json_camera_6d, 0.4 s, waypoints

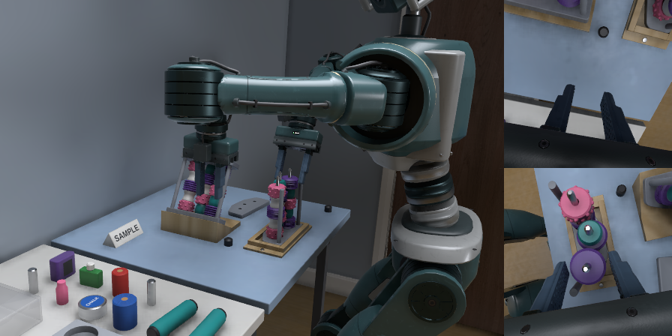R 94 22 1249, -22 97 -12, -90 -16 40, 51. L -93 51 1102, -5 96 28, 90 17 -40, 34. Base. Camera 510, 4 -96 -28
{"right": {"position": [0.094, 0.022, 1.249], "rotation": [-0.370, -0.194, -0.909, -0.903, -0.156, 0.400], "gripper": 0.051}, "left": {"position": [-0.093, 0.051, 1.102], "rotation": [0.431, -0.230, 0.872, 0.901, 0.167, -0.401], "gripper": 0.034}, "base": [0.000, 0.000, 0.000]}

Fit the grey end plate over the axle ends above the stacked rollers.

{"right": {"position": [0.095, 0.001, 1.250], "rotation": [-0.369, -0.191, -0.909, -0.903, -0.156, 0.400], "gripper": 0.051}, "left": {"position": [-0.087, 0.058, 1.110], "rotation": [0.336, -0.273, 0.901, 0.941, 0.142, -0.307], "gripper": 0.034}, "base": [0.000, 0.000, 0.000]}
